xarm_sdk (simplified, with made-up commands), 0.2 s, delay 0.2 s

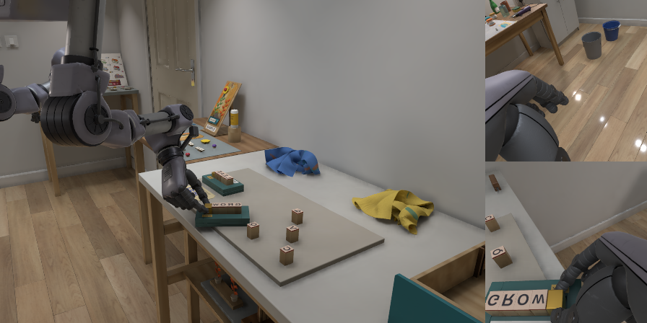R 163 -352 49, 30 -57 -77, -95 -25 -19, 6, tips 14 32 124, 22 62 125, 5 45 63, -12 43 56, -28 40 51. L 319 350 175, 29 9 -95, 44 -90 5, 96, tips 15 12 123, 26 -105 124, 5 -106 125, -16 -106 122, -40 -102 103. Base. Camera -553 -830 458, 84 44 -32, 46 -89 0
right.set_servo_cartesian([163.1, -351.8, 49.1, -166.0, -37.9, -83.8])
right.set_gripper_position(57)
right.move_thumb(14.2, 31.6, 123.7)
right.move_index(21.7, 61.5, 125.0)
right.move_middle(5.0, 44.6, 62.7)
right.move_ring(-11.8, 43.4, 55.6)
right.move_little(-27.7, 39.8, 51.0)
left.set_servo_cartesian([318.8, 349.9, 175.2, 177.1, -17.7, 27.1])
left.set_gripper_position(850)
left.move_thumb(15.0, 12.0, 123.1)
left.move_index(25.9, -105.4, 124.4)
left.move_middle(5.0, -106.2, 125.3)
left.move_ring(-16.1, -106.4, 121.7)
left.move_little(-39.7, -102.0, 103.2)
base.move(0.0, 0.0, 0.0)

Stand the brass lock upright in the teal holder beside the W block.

right.set_servo_cartesian([163.7, -350.6, 46.7, -167.8, -39.0, -82.7])
right.set_gripper_position(0)
right.move_thumb(19.5, 54.9, 114.8)
right.move_index(19.8, 37.9, 115.1)
right.move_middle(5.0, 44.7, 62.7)
right.move_ring(-11.6, 43.5, 55.6)
right.move_little(-27.5, 39.9, 51.0)
left.set_servo_cartesian([318.8, 349.3, 175.3, 177.1, -17.6, 27.1])
base.move(0.0, 0.1, 0.0)
